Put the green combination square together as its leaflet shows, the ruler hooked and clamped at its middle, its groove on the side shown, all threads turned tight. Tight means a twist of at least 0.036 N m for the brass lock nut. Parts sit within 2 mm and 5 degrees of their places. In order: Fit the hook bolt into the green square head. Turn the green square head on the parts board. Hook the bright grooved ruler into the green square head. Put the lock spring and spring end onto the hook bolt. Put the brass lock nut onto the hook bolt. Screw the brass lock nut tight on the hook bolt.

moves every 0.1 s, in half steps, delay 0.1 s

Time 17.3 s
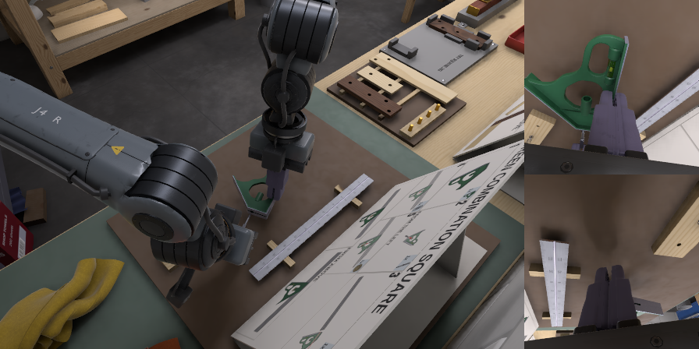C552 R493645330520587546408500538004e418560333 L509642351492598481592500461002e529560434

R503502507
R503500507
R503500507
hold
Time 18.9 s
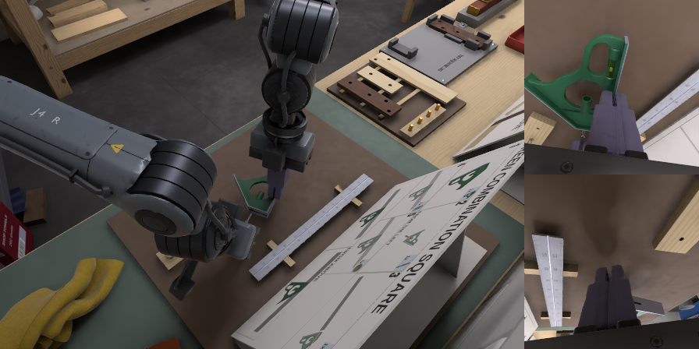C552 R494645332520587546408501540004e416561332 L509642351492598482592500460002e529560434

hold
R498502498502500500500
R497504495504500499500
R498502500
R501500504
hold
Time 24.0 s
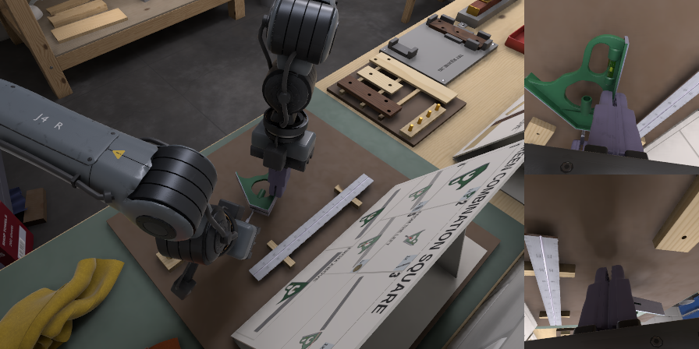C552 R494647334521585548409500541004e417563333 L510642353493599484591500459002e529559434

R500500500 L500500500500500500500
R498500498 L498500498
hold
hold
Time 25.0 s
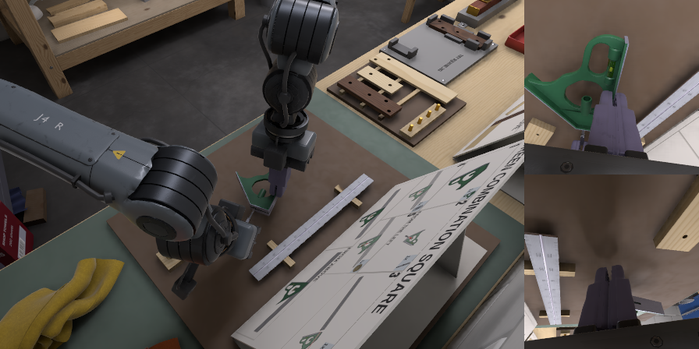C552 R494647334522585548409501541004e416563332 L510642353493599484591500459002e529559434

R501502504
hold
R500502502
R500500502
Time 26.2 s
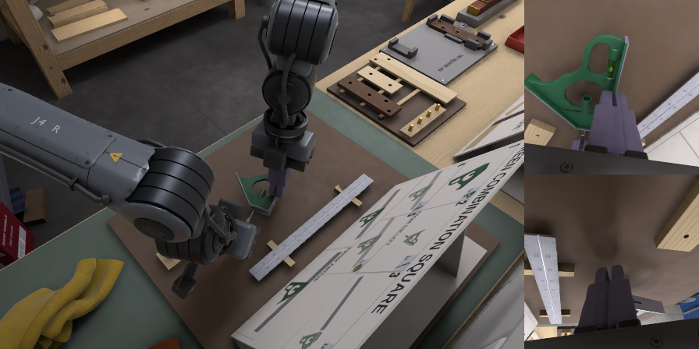C552 R494647335523584548409501541004e415564332 L510642353493599485591500459002e529559433

R504496499
R506502499
hold
R498504502
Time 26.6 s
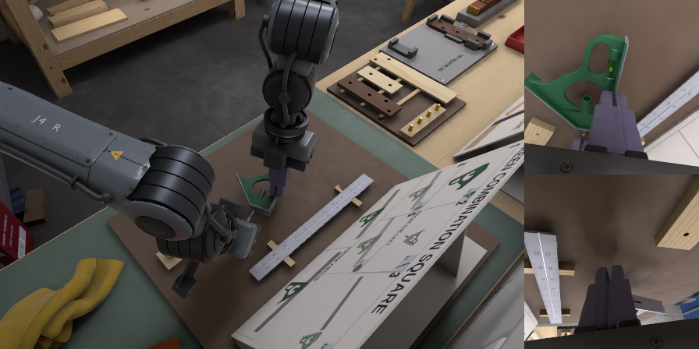C552 R495647335523584549409501541004e416563333 L510642353493599485591500459002e529559433

R495502503
R498498502
R502496500
R504498499
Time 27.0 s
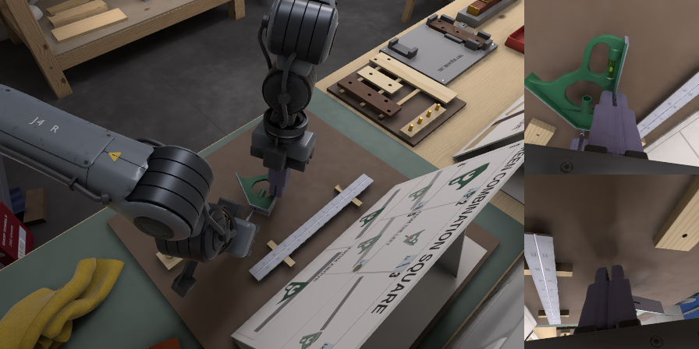C552 R494647335523585548409501541004e415564332 L510642353493599485591500459002e529559433

R504502499
R502504502
R497504504
R498502502
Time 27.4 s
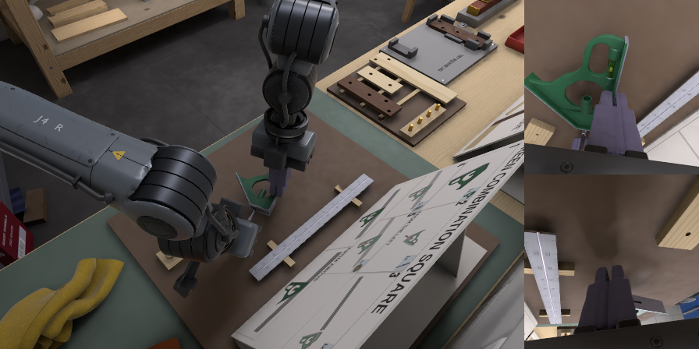C552 R495647335523585548409501541004e416564332 L510642353493599485591500459002e529559433

R500498502
R503498505
R504498509
R506500511
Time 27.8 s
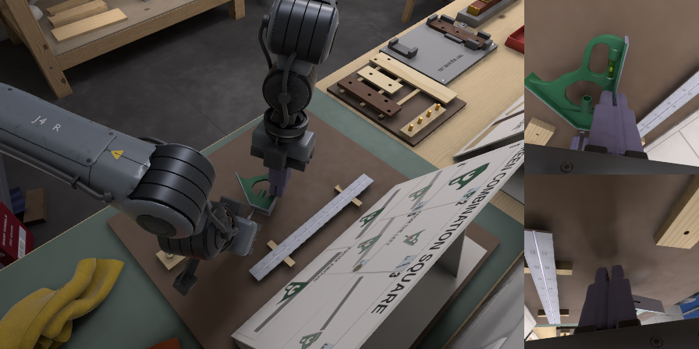C552 R495647336523585548409501541004e415564332 L510642353493599485591500459002e529559434

R504500509
R504500509
R504500509
R505500507
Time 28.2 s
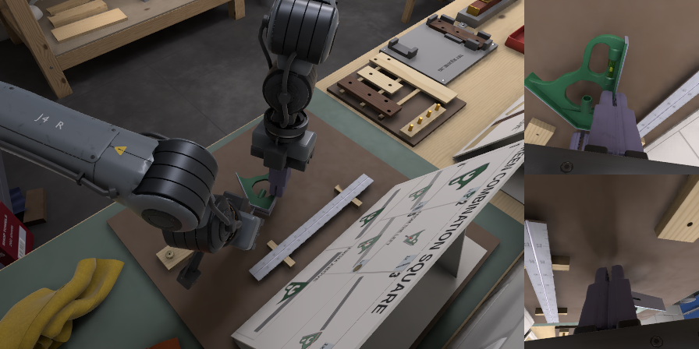C552 R496647338523585548409501541004e415564333 L510642353493599485591500459002e529559434

R503500505
hold
R500502502
R498500502
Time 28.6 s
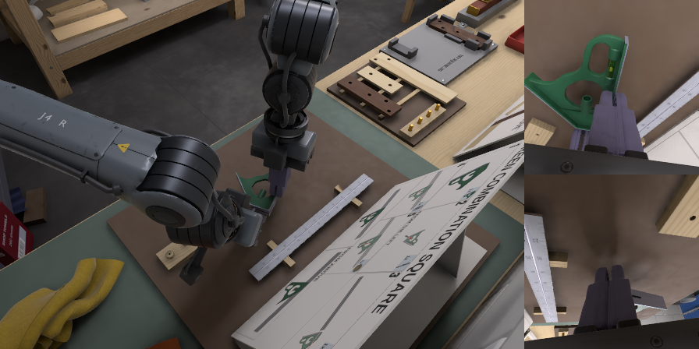C552 R497647339523585548409501541004e416564333 L510642353493599485591500459002e529559434

R498498502
R502498500
R504498499
R502500500
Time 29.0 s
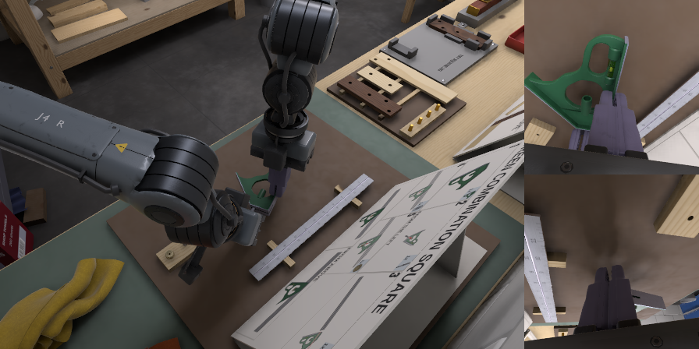C552 R497647339523585548409501541004e416564333 L510642353493599485591500459002e529559434

R500502500
R498502502
hold
R500498500
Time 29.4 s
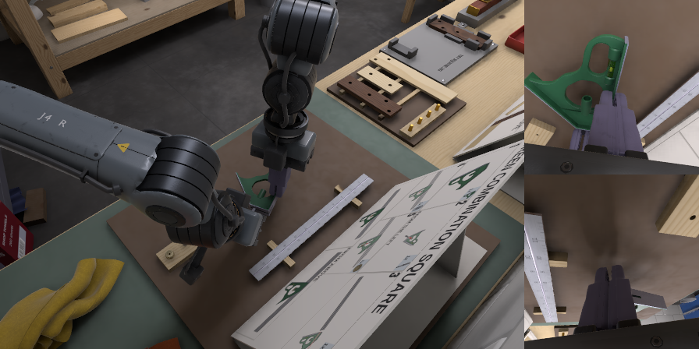C552 R497647340523585548409501541004e415564332 L510642353493599485591500459002e529559433

hold
R502500500
R502502500
R500502502
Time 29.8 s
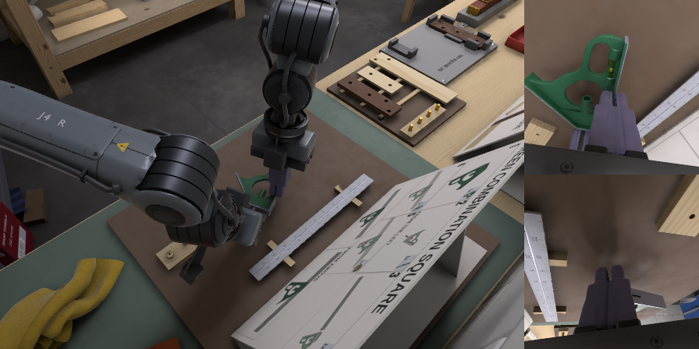C552 R497646340523585548409501541004e415564333 L510642353493599485591500459002e529559434

hold
hold
R500498500
R502498500
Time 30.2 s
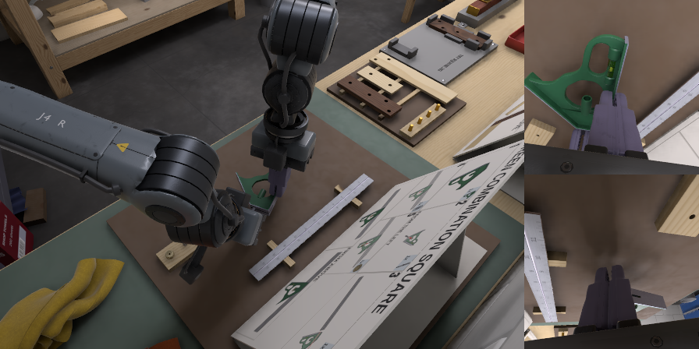C552 R497647340523585548409501541004e415564333 L510642353493599485591500459002e529559433

R502500500
R500504500
hold
R498500502
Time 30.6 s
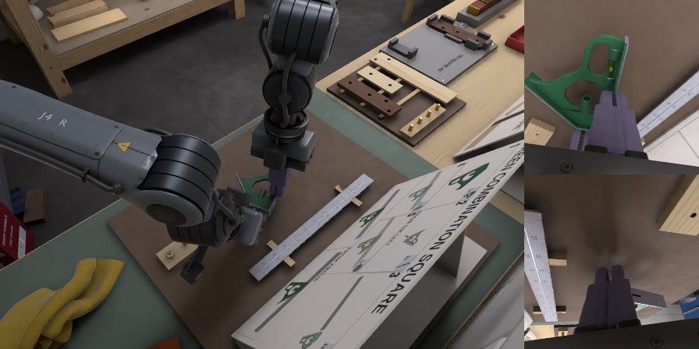C552 R497647340523584549409501541004e416564333 L510642353493599485591500459002e529559433

hold
R502498500
hold
R502502500
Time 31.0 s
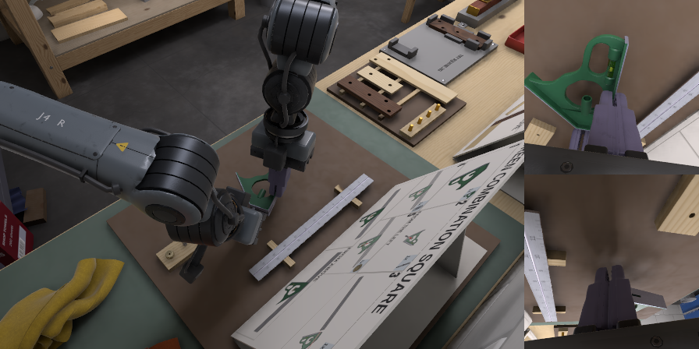C552 R497646340523585548409501541004e416564333 L510642353493599485591500459002e529559434

hold
R498502502
R498500502
R500498500
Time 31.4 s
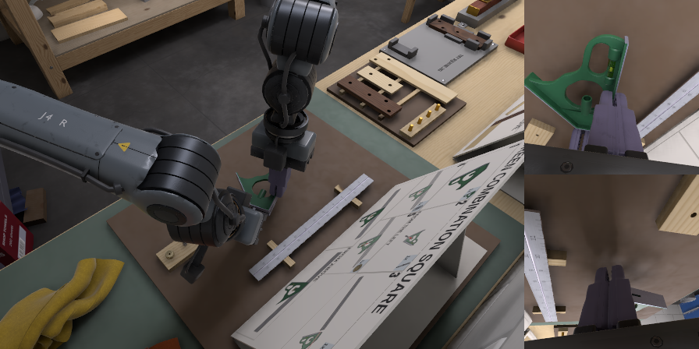C552 R497647340523585548409501541004e415565332 L510642353493599485591500459002e529559433

hold
R504500501
R502504500
R500502502
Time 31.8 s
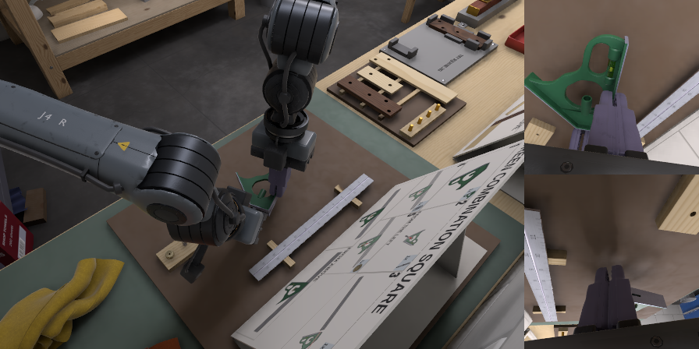C552 R497647340523585548409501541004e416564333 L510642353493599485591500459002e529559433

R498502502
hold
hold
hold
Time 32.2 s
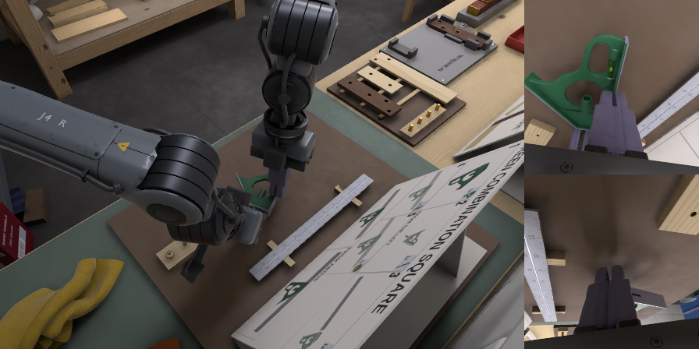C552 R497647340523584548409501541004e415565333 L510642353493599485591500459002e529559433

R500500500
R500498500
R502498500
R502500498
R502502500
R500504502
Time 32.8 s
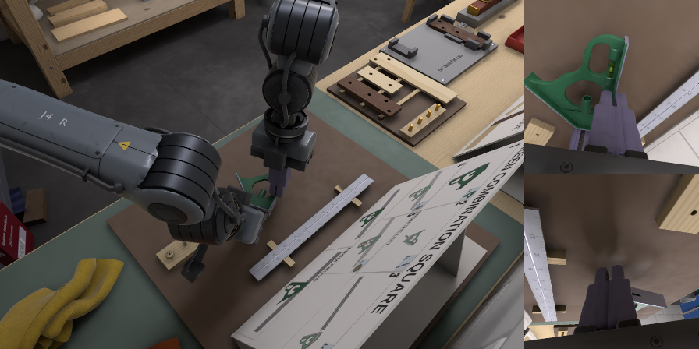C552 R497646340523584549409501541004e416564333 L510642353493599485591500459002e529559433

R498502502
R498498502
R500498500
R504500499
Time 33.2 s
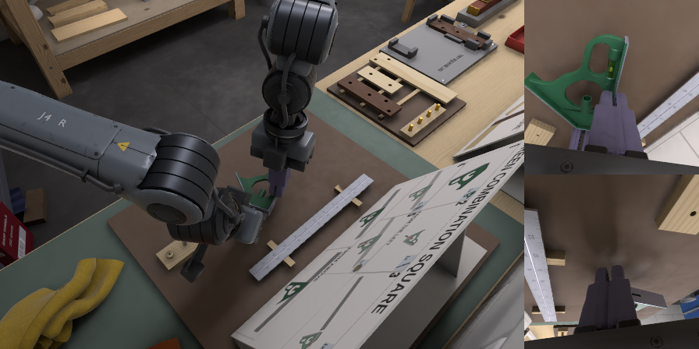C552 R497646340523585548409501541004e415565333 L510642353493599485591500459002e529559433

hold
R500500500
R499500504
R501500506
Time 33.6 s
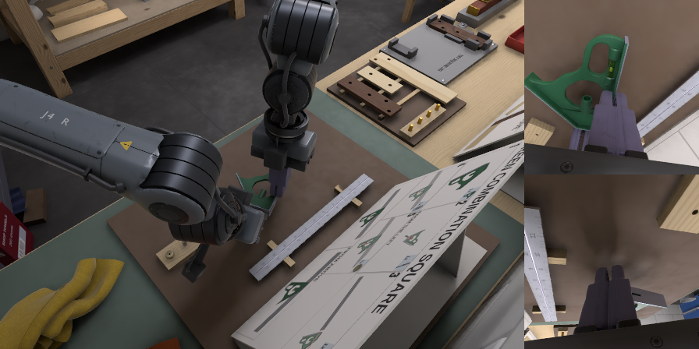C552 R497646340523585548409501541004e416564333 L510642353493599485591500459002e529559434

R503500507
R503500505
hold
hold
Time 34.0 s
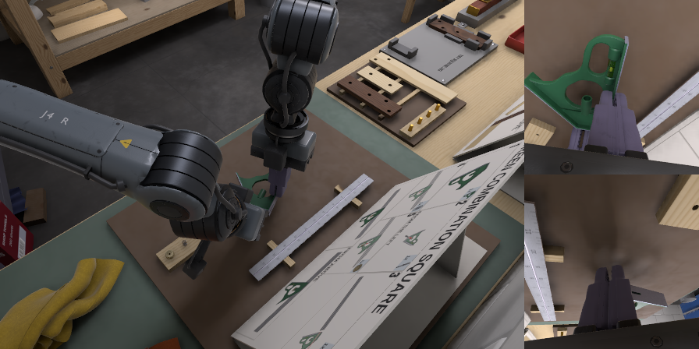C552 R498646342523585548409501541004e416565333 L510642353493599485591500459002e529559434

R500500502500500500510
R502500502500500500509
hold
R500500500
hold
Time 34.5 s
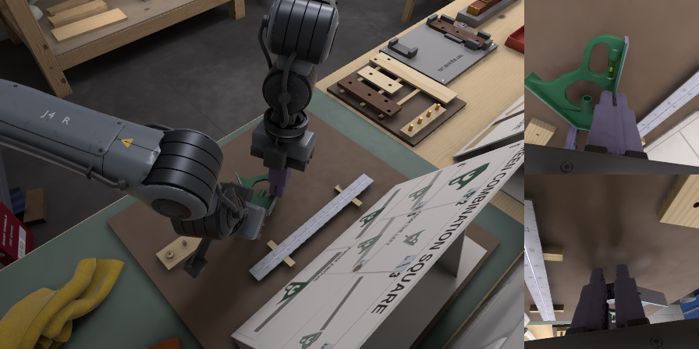C552 R498646342523585548409501541014e416565333 L510642353493599484591500459002e529559434

hold
hold
R499500496
R496502489
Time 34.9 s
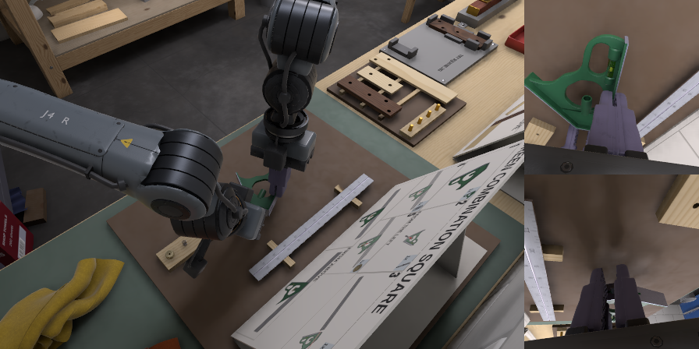C552 R498646342523585548409501541013e416565333 L510642353493599484591500459002e529559434

R492500486
R492500490
R489498496
R486498501
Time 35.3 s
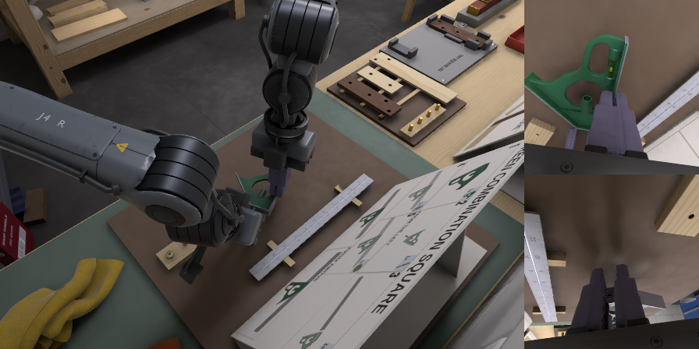C552 R496647340523585548409501541013e414565332 L510642353493599484591500459002e529559434

R489498506
R496500509
R502500511
R506500513
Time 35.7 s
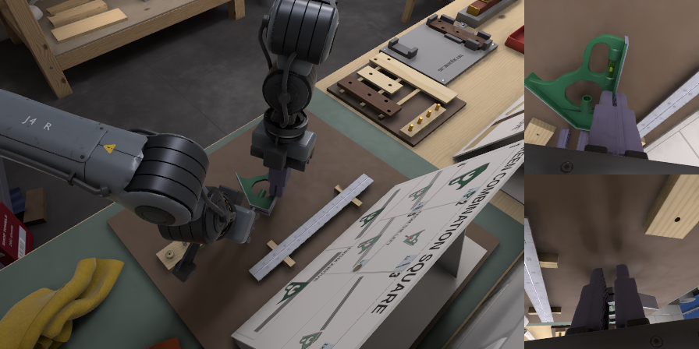C552 R494646341523585548409501541013e412565331 L510642353493599484591500459002e529559434

R506498513
R506498513
R504500509
R503502507
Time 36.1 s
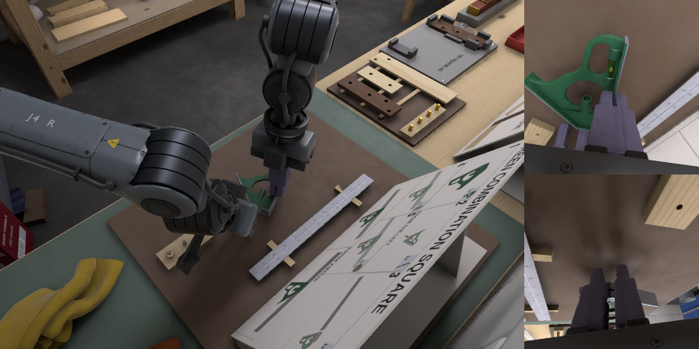C552 R495646344523585548409501541013e412566331 L510642353493599485591500459002e529559434

hold
R502498502
hold
hold
R496498497502500500512
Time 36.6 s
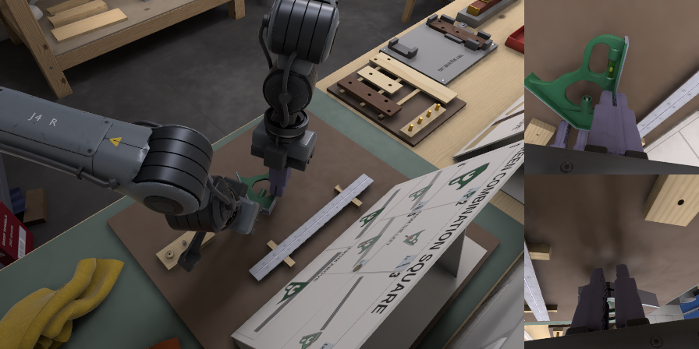C552 R496646344522585548409501541013e412566331 L510642353493599485591500459002e529559434

R492498490
R481498480500500500500 L500506500
R475496473 L500512500
R469496468 L500520500
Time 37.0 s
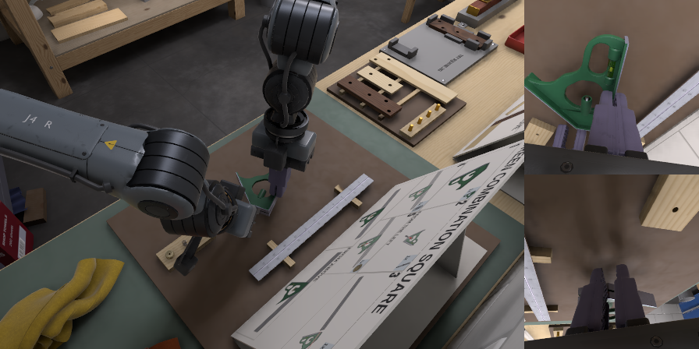C552 R494646342522584549409500541013e411565330 L510643353493599484591500459002e529560434

R468496466 L500526500
R468494466 L500526500
R468494466 L500522500
R471496472496498501500 L500514500
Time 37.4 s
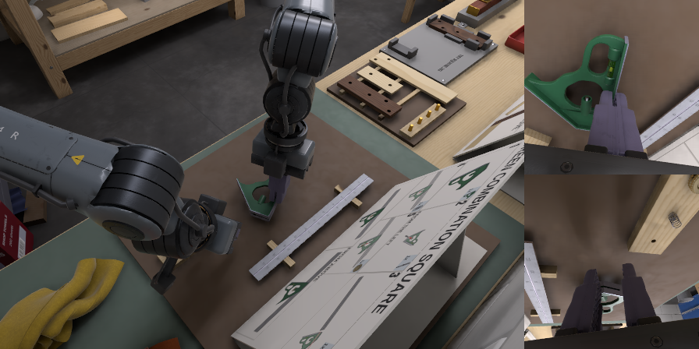C552 R486645334522584549409501541025e404564327 L510649353493599485591500459002e528563433

R475496483492494501500 L500508500500500500515
R482496497487490502500
R489496506483488505500
R493496515480486507500
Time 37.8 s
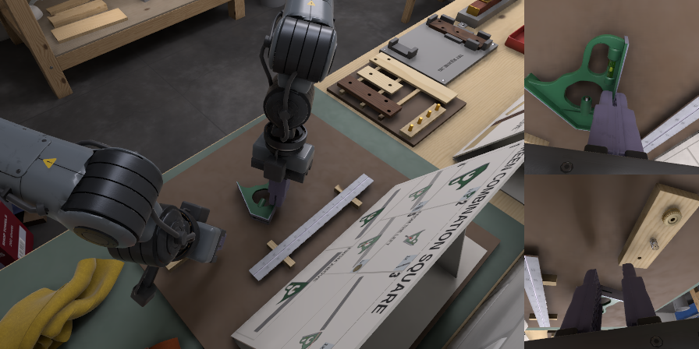C552 R481644331519588543407502536025e401561325 L510650353493598484591500459002e528563433

R495496517479484506500e507472497
R496498511e505476497
R500498502496496501500
hold
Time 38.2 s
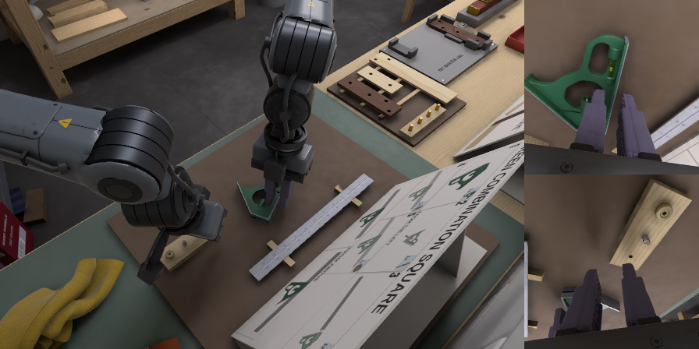C552 R480643333513593534404503528025e402557325 L510650353493599484591500459017e527564433

hold
hold
hold
R498498510489494502500 L500494502
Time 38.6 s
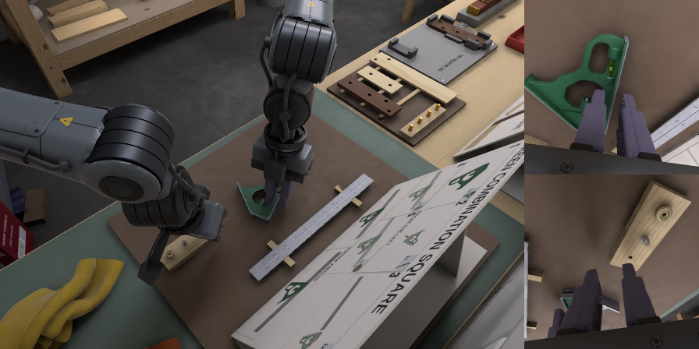C552 R480643333512593534404503527025e402557325 L510650353493599485591500459017e527564433

R496496520481486505500e510478500 L502486502500502500528
R498494522479484506500e518464503 L506478503498510500500
R496494520477484506500e522460504 L508476503496524497500
R494496519477482506500 L514482503494544497500
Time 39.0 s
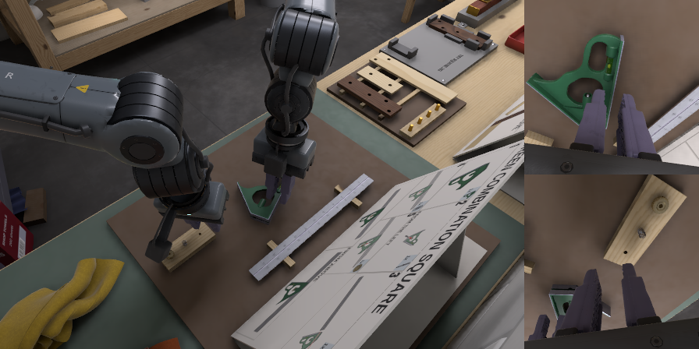C552 R479642338506598519401503516025e405550325 L511646354493598484587498451022e529561435

R494496519477482506500 L518490501493562495500
R496494520477484504500e523472508 L522496500491576492500
R499492518477484504500e527462509 L525500498489586492500
R499494518475484502500e524468511 L527502497485588491500
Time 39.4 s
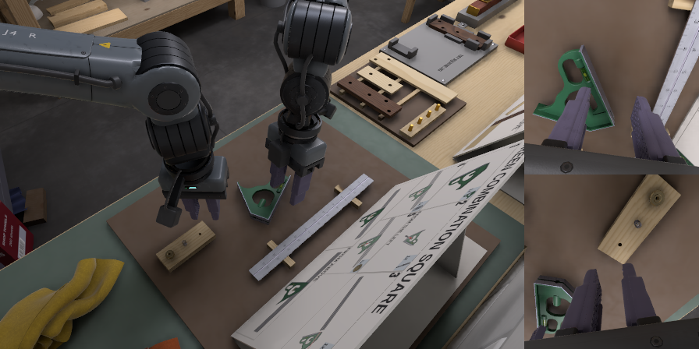C552 R478641342502600502400502502025e411544328 L515645354488598483548490413045e531556436

R498494520476482498500 L527500499483588491500
R499492518478482498500 L527498499483588491500
R499494518476484498500 L527498499481588490500
R500492520476484496500 L528496501480586488500
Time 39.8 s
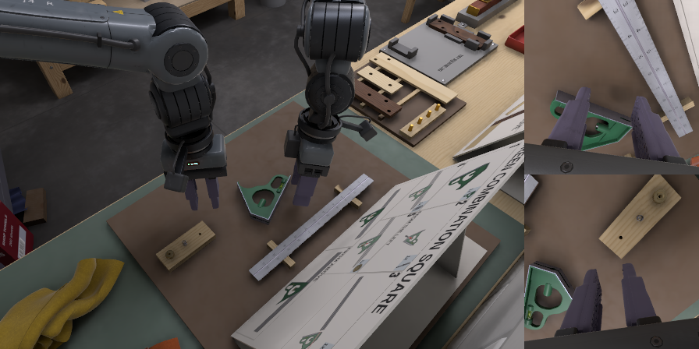C552 R478639345504599486401503490025e413541329 L521645353483597481491479403045e532553437

R500492520476482496500e529472520 L530496502480586488500
R501492518476482498500e536462527 L528494501478586488500e506470503
R501490518478484498500e536472527 L530492502476586485500
R502492521478484498500 L532492502476586485500
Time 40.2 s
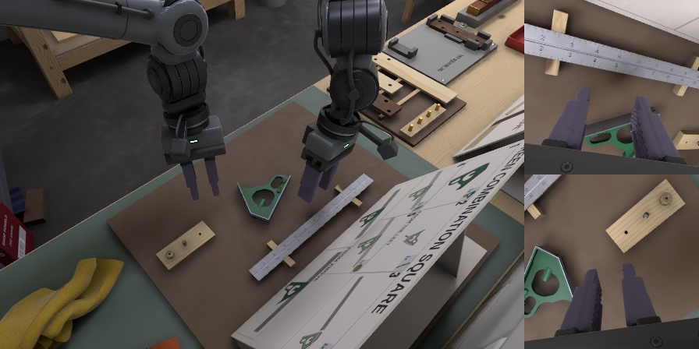C552 R478637350511594468403502475025e421534335 L528643354478595477426469441045e534546438

R505494519478484498500 L530492503474584485500
R513496519484488497500e537484531 L530490503472584485500
R523498518488492498500e543476541 L532488504472584485500
R534502516e540488538 L532486504473584483500e505488507
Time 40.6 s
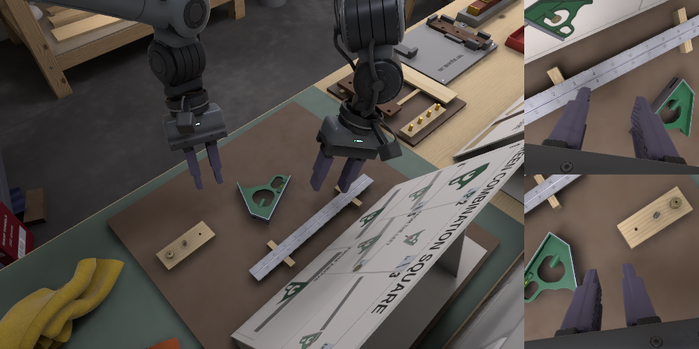C552 R481636354516589457406500466025e430531342 L535641355473593474404473504045e534541439

R542506516498498500500 L531488506471582482500e508498512
R542508514 L528492505473578483500e511506508
R541510512 L524496502475570483500e501506504
R532514504 L514508499480552488500e500512500
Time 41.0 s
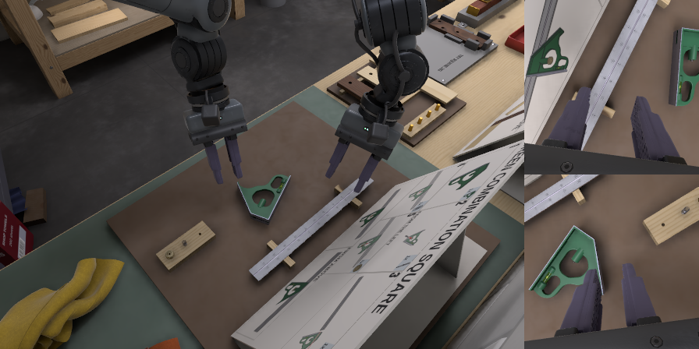C552 R490638357517588456406500465025e436533348 L541639356470591472421493561045e536542441

R524518500 L505516497487536492500e497518493
R515518497 L497518495492518497500
R507514493 L495516495498506500500
R503506496 L496510497
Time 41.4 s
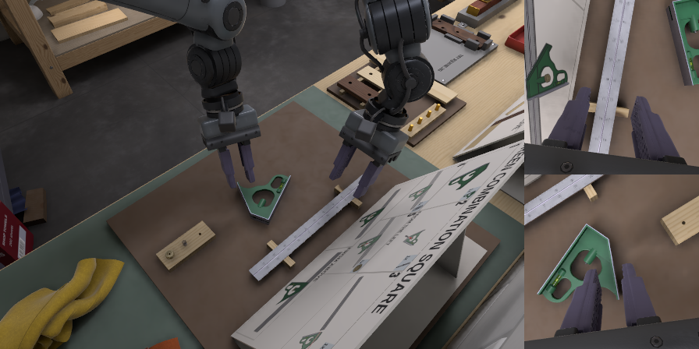C552 R494642357517588456406500465025e438535350 L541642355468590471433500574045e535544440

R500502498
hold
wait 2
R500504498500500500492 L500504498500500500493
R501508496 L499508496
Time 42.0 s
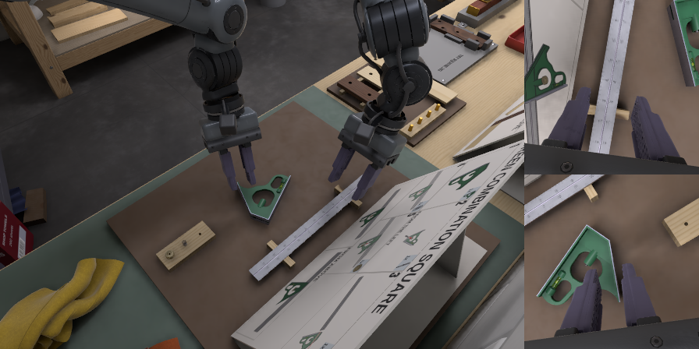C552 R494642357517588456406500465025e438536350 L541643355468591472433500574045e534546439

R501514492 L493516493
R502516490 L494520491
R502518488 L493522493
R504518489 L491522492
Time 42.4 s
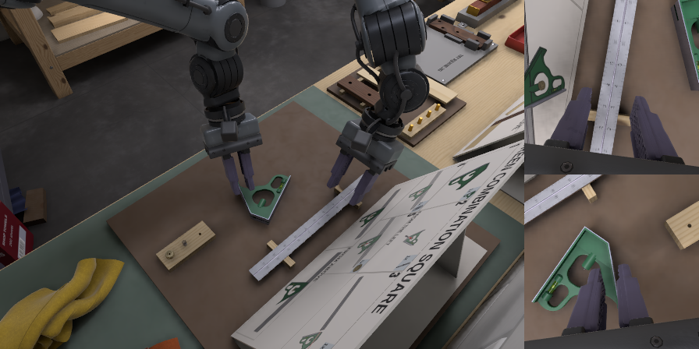C552 R494645355517588456406500465017e438539349 L540647353468591472433499574038e533549437

R501516492 L495518493
R501512494 L495514495
R503508496 L496510497
R502504498 L498506498
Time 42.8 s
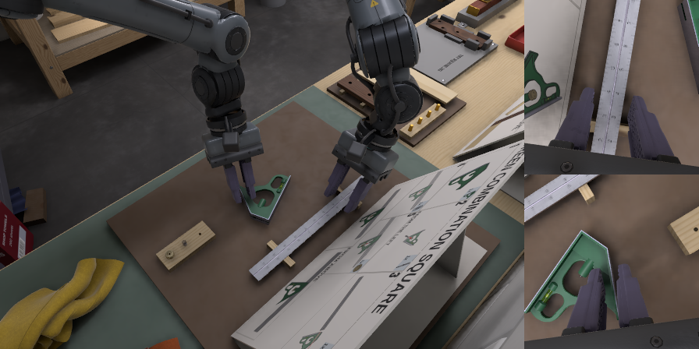C552 R495649353517588456406500465017e438541349 L539651352468591472433499574038e531551435

hold
hold
R500500500500500500483 L500500500498500500462
hold
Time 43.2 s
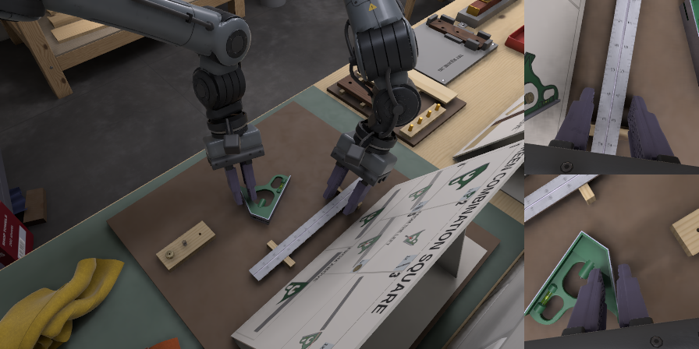C552 R495649353517588456406500465017e438541349 L538651352468591472433500574038e531552435

hold
hold
hold
hold
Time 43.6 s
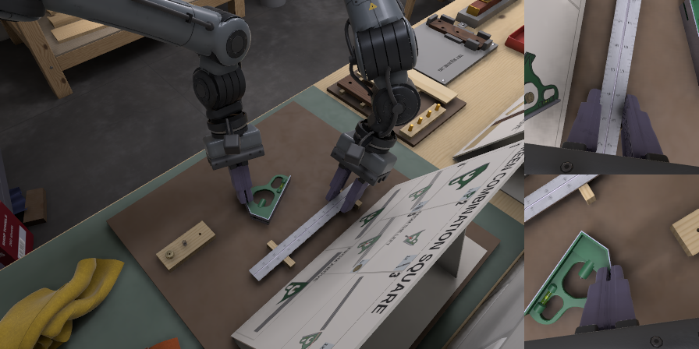C552 R495649353517588456406500465002e438541349 L538651352469590471433500574025e532552436

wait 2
R500498498500496500500 L500494500
R501498496500490500500 L500490502
R501496492498480500500 L501484508500498500500
R502496490500468500500 L502482521
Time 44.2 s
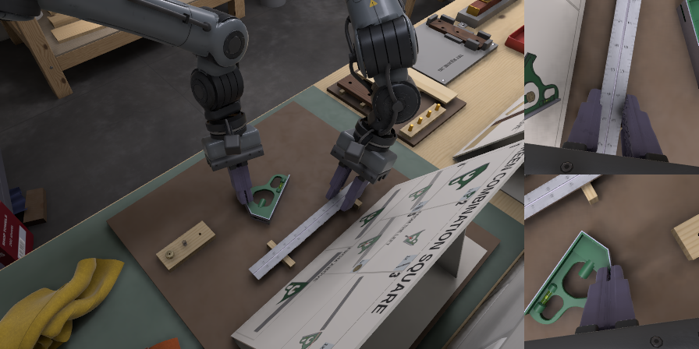C552 R495648352520588457410500457002e437539348 L538649352469591471432500574024e533550437

R505498487500456500500e460486462 L503486539500494500500
R505498483500448500500e444498449 L502492553500492502500
R503498484500444500500e431506443 L502494564500490502500
R503498484500442498500e427516442 L501498569500490502500
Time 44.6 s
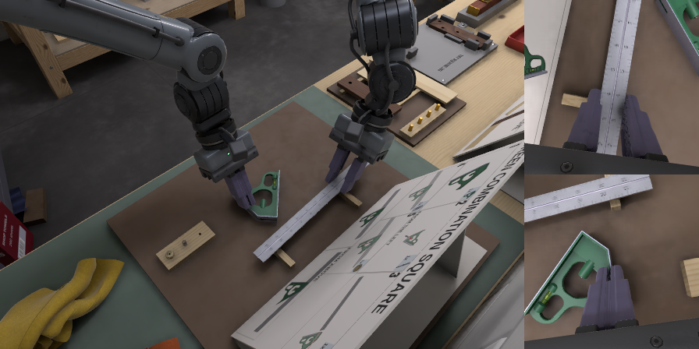C552 R496648349532588466428499431002e430538341 L539647362470591470429500571024e538546445

R503498484500442498500e428512450 L501498571500490502500
R501500484500440500500e431516457 L503500572500488502500
R501500484500440500500e437510466 L505498572500488502500
R501500484500442500500e442512473 L503498572500490500500
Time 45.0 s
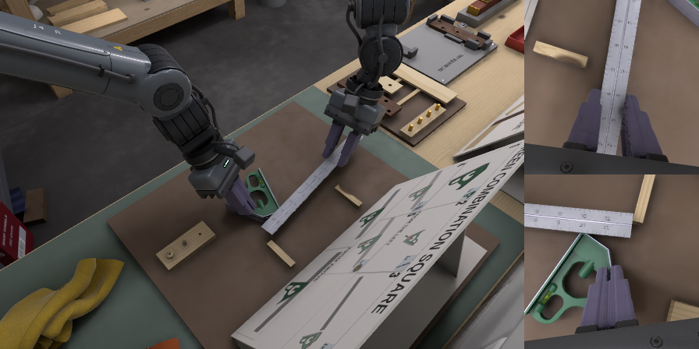C552 R496648346545588486471499404002e411541328 L539647380473590467422500563024e547543466

R501500486502442500500e453516479 L503500572500490500500e520506581
R501500486502444500500e462516485 L503500572500490502500e515514584
R500500488500454498500e472516489 L502502564500490502500
R498502491500466498500e487510495 L501506551500492502500
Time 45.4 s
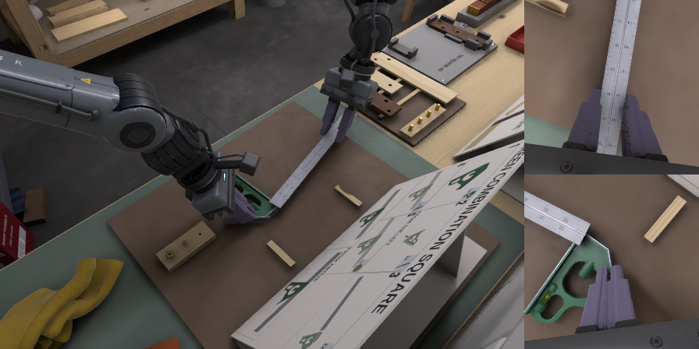C552 R497648343547588505511500401002e403545324 L540647395476590464418500557024e549545484

R499502494500478500500e494504497 L498512532500494500500
R501502496500490500500 L495516513
L494518501
L493514493
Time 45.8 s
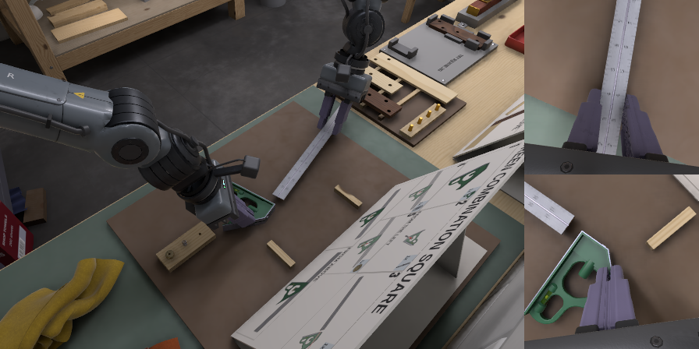C552 R496649342546588510521500402002e402545324 L539650399477590464416500554024e549546488

L496510491
L497504493
hold
hold
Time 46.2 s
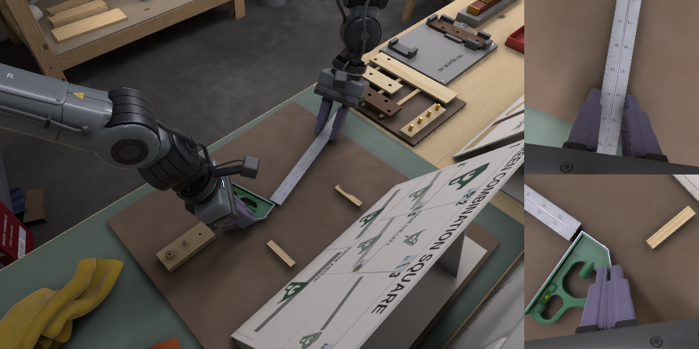C552 R496649342546588510521500402002e402545324 L538652398477590464416500554024e549547485

hold
L499498494498500502500
L498498489495500503500
L496498489
L496500491
